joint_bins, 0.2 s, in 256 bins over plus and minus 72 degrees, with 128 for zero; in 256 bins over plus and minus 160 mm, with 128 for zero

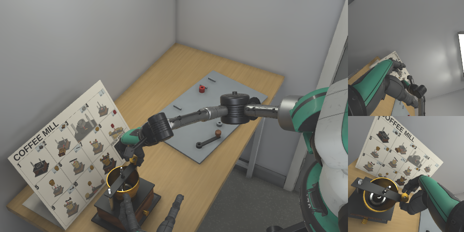R joints 64 37 -47 99 27 -106 73, 582 -228 192, 0 0 -100, 78 -63 0, 25, tips 14 26 125, 24 65 125, 6 66 125, -10 41 60, -21 40 55. L joints 27 23 -5 121 79 -50 71, 499 57 396, -4 -98 17, -99 6 12, 96, tips 15 12 123, 21 -106 124, 4 -106 125, -13 -107 122, -28 -104 102. Torso joints 250. Base. Camera 448 534 1096, 1 -73 -69, -100 -1 0

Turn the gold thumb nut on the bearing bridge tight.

123 139 133 133 146 152 93 80 128 126 128 128 129 128 128 130 128 128 128 128 128 128 128 128 128 128 128 128 128 128 255 128 128 128 128 128 128 128 128 128 128 128 128 128 128 128 128 128 128 128
